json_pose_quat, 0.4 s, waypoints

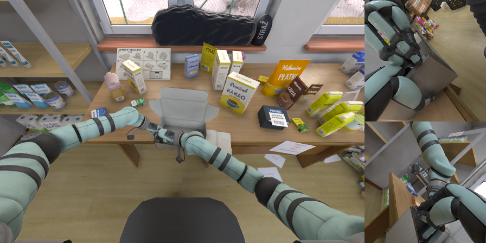R 434 117 836, 26 53 -81, 38 71 59, 0, tips 14 38 103, 19 47 107, 4 38 105. L 479 119 776, 11 -6 -99, 5 100 -5, 3, tips 13 -29 103, 18 -44 105, 7 -45 104. Base. Head 0 48. Camera 109 -2 1398, 60 0 -80, 0 -100 0
{"right": {"position": [0.434, 0.117, 0.836], "rotation": [0.068, 0.226, 0.923, 0.303], "gripper": 0.000, "thumb": [0.014, 0.038, 0.103], "index": [0.019, 0.047, 0.107], "middle": [0.004, 0.038, 0.105]}, "left": {"position": [0.479, 0.119, 0.776], "rotation": [0.056, 0.022, 0.998, -0.028], "gripper": 0.003, "thumb": [0.013, -0.029, 0.103], "index": [0.018, -0.044, 0.105], "middle": [0.007, -0.045, 0.104]}, "base": [0.000, 0.000, 0.000], "head": [0.002, 0.839]}

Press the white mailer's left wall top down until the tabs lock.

{"right": {"position": [0.437, 0.118, 0.820], "rotation": [0.066, 0.226, 0.927, 0.292], "thumb": [0.013, 0.040, 0.101], "index": [0.017, 0.035, 0.103], "middle": [0.004, 0.037, 0.104]}, "left": {"position": [0.478, 0.120, 0.764], "rotation": [0.051, 0.024, 0.998, -0.027], "gripper": 0.000, "thumb": [0.018, -0.061, 0.085], "index": [0.015, -0.018, 0.090], "middle": [0.004, -0.033, 0.097]}}
